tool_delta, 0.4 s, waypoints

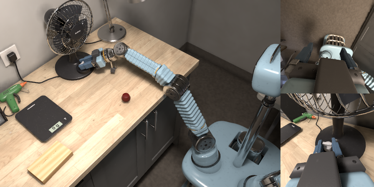R -301 1040 1091, -93 37 -3, -3 0 100, 32. L 385 1074 296, 0 100 0, -76 0 64, 94. Camera 2006, -1 76 65, 100 1 0

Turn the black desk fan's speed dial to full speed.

R499499500468500513494 L500501500
